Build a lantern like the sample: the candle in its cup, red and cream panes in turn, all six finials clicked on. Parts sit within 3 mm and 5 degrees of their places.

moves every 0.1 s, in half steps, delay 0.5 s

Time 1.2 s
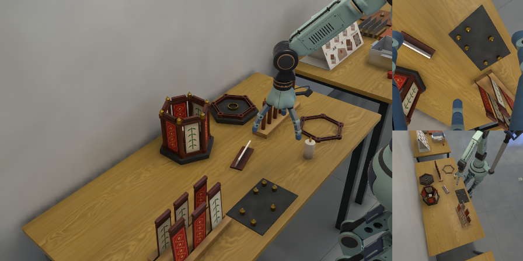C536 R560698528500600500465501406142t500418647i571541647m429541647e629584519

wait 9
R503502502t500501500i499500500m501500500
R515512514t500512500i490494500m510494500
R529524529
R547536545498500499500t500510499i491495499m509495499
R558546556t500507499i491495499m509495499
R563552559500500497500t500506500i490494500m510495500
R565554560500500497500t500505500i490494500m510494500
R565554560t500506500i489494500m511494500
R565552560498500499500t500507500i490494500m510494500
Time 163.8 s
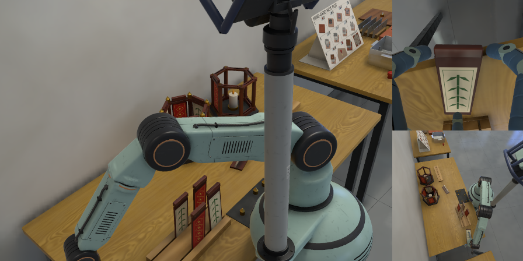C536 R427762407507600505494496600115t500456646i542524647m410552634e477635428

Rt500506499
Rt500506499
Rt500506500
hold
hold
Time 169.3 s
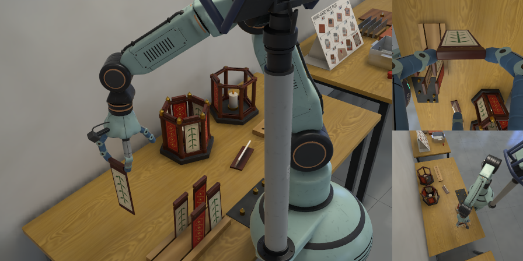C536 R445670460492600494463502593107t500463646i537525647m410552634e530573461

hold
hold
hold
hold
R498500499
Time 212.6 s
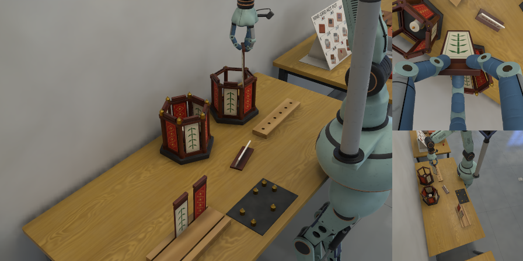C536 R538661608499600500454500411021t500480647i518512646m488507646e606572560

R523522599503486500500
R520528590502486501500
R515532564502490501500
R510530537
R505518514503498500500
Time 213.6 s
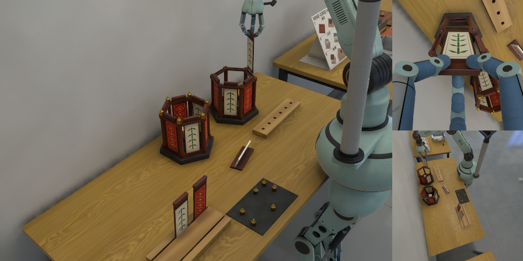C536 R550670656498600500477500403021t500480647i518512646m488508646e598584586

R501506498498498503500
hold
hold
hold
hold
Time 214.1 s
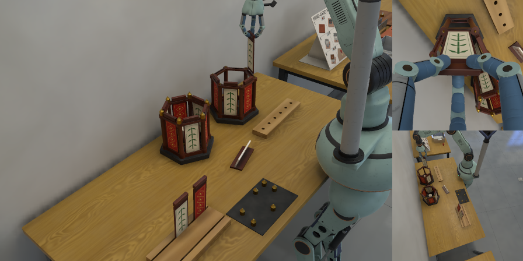C536 R550671656498600501479500402021t500480647i518512646m488508646e598584586

R501502498
hold
R500502500
R500504500
R500506500
R500510500
R500514500
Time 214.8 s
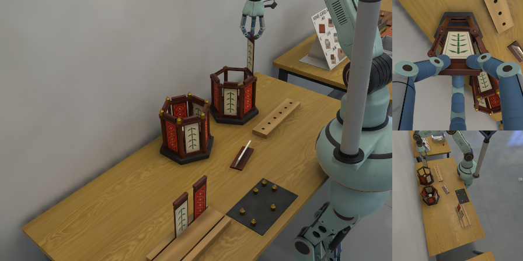C536 R550673656497600500480499402021t500480647i518512646m488508646e599584587

R498510499
hold
hold
hold
R502518501
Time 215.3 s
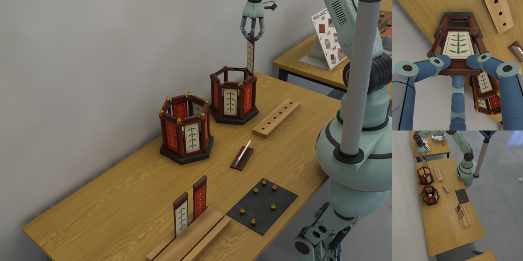C536 R550674656497600500480499402021t500480647i518512646m488508646e599585587

R502538501
R500560500
R500574500
R501584498
R503582500
R503578500
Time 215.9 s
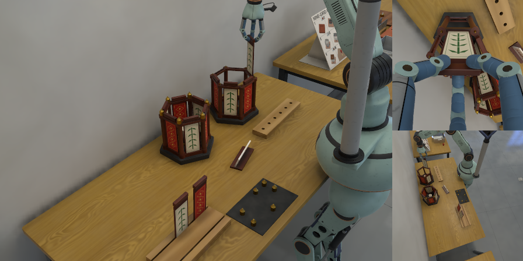C536 R550677656497600500480499402021t500480647i518512646m488508646e598585588

R500570500
R500552500
R500534500
R501516498
hold
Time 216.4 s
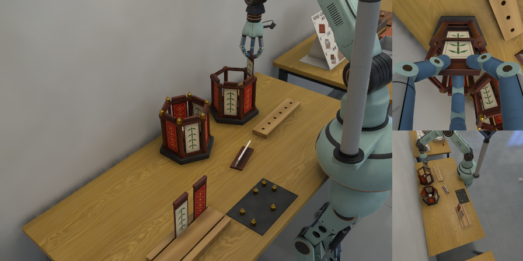C536 R551696656497600500480499402021t500480647i518512646m488507646e594591593

hold
R500500500
hold
R499502502500498500500
R499506502
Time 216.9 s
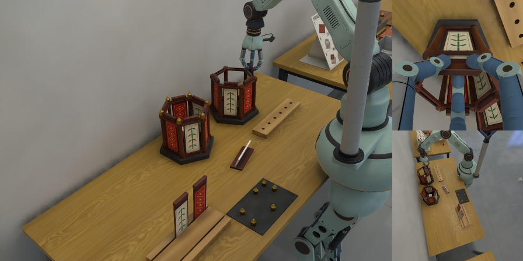C536 R551709656497600500480499402021t500480647i518512646m488508646e592595597

R499510502
R499512502
R500514500
R500516500
R500516500
R500512500
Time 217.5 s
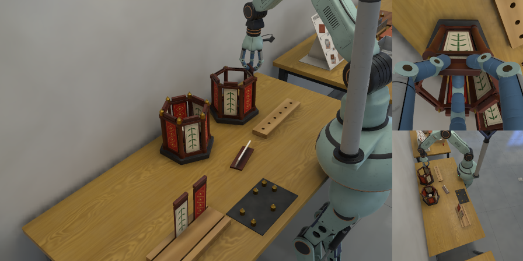C536 R550710656496600500481499402021t500480647i518512646m488508646e591596597

hold
R500502500
hold
hold
Rt500499500i500499500m507496496
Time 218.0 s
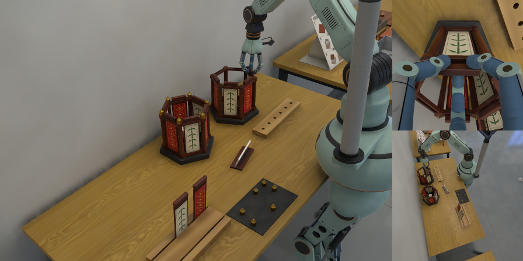C536 R550714656496600500481499402021t500480647i518512646m488508646e590598599

Rm503498499
R500498500i501501500m499501500
R500492500t500498500i502503500m497502500
R500474500t500496500i504504500m496503500
R500456497t500492500i507505500m488507500
R495450486499502502500t500495500i506503500m490505500
R490452470500504500500i501500500
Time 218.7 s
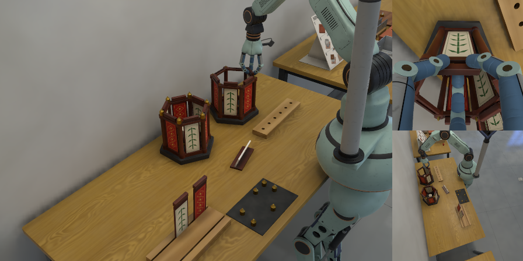C536 R550714656497600500481499402022t500479647i519511646m488507646e590598599

R480460440500510500500
R471470411500516500500
R466482398498516499500i500499500
R464488394498518499500
R464492394498518499500
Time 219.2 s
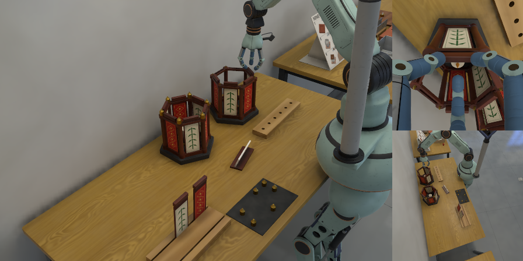C536 R550706655496600499480499402039t500472647i525515646m478513647e592594596

R465494392498518499500
R464496391498518499500
R464498394498518499500
R464500394498518499500
R464502394497518500500
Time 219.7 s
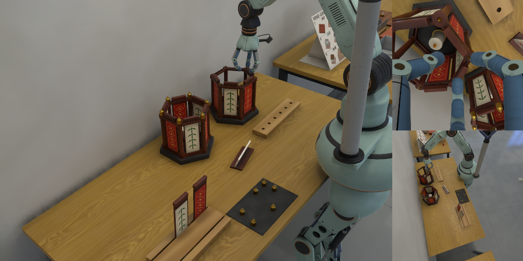C536 R542699632497600501467499406040t500472647i524514646m476514647e592584581

R463502393497518500500
R464502394498518499500
R466504395498518499500
R464506394497518500500
R464506394497518500500
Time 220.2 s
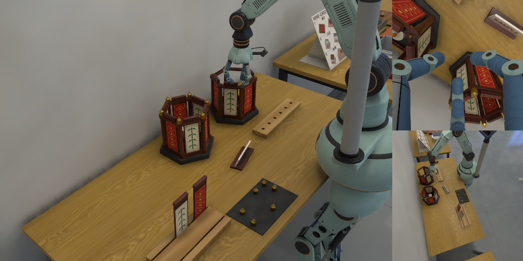C536 R532698603498600501452500412040t500472647i524514646m476514647e591580568

R464504394497518500500
R464506394498518499500
R464508394498518499500
R463508395497518500500
R463508395497518500500
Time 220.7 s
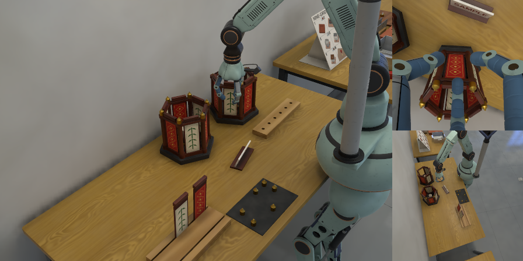C536 R522699574498600501437500422040t500472647i524514646m476514647e587579557

R464508394498518499500
R464508394498518499500
R464510394497516500500
R463512395497516500500
R464512394499518502500
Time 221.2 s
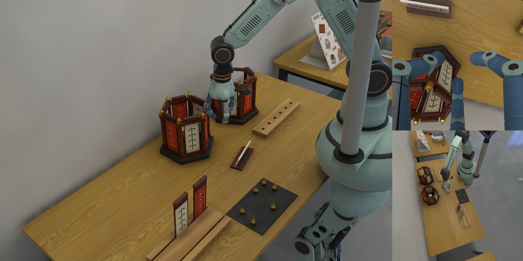C536 R512701545499600501425500434040t500472647i524514646m476514647e579582546

R464512394499518502500
R465514397497518500500
R466516402498516499500
R474518421498512499500
R482516447497508500500
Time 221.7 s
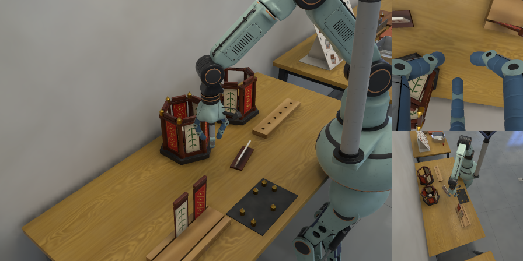C536 R502703516500600501415500447040t500472647i524514646m476514647e570589533

R492508474499504502500
R499502492499502502500
hold
hold
R499500502
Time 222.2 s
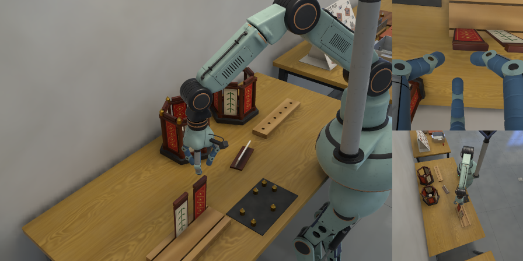C536 R493707489501600501408501461040t500472647i524514646m476514647e562600519

hold
R499500502
hold
hold
hold
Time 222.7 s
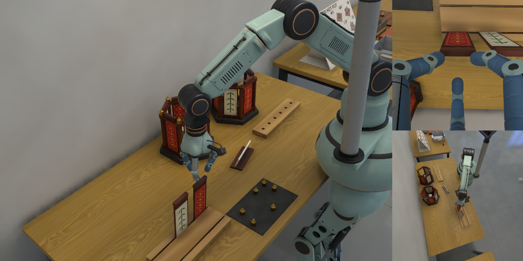C536 R492709486500600500407500463040t500472647i524514646m476514647e561602517

R505512496505500504500
R510526493508500509500
R510536490509500512500
R510540490509500512500
R506536495
R501526498503500502500
R500514500
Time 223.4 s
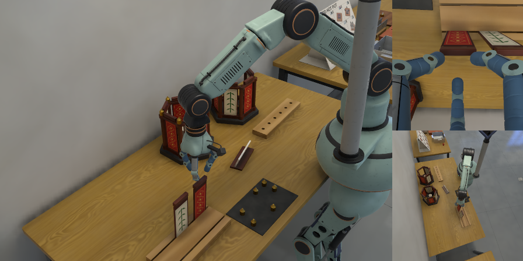C536 R493709486499600501407500463040t500472647i524514646m476514647e561602517

hold
hold
hold
Rt500507500i494497500m506496501
hold
